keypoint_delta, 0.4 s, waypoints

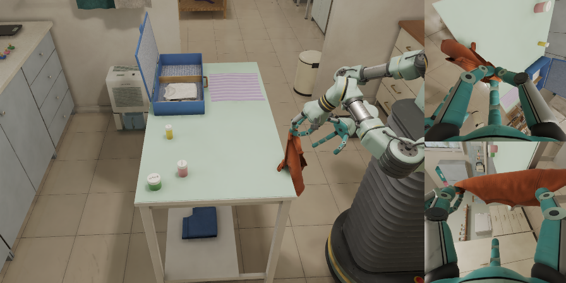R 442 905 1039, -88 17 -44, 36 85 -38, 142, tips 0 -82 146, 71 41 146, -71 41 147. L 300 800 972, -52 84 16, -84 -47 -25, 2, tips 0 6 148, 8 -5 148, -8 -7 148. Base. Camera 1855, 0 66 75, 100 1 0

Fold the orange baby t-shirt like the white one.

R500500500t500500500i501500500m499501499 L499487501462478489539521512t500466475i462522463m539525462 B500500500
